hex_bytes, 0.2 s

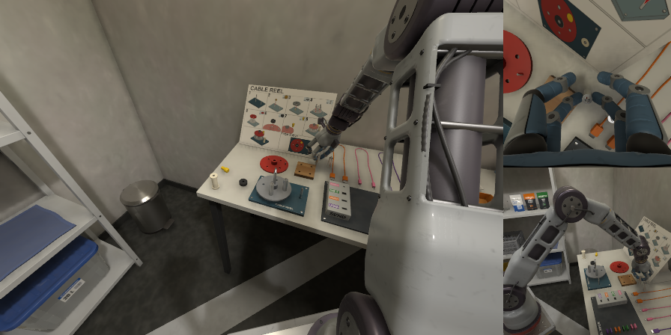R 290 459 669, -11 94 32, 95 0 31, 31, tips 18 -24 146, 18 23 146, -18 14 148, -18 -14 148. Base. Head -10 39. Camera 514, 0 63 78, 100 0 0

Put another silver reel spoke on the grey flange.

800800800800800800C1880080080080080080080077D7D48008717C6800800800800800
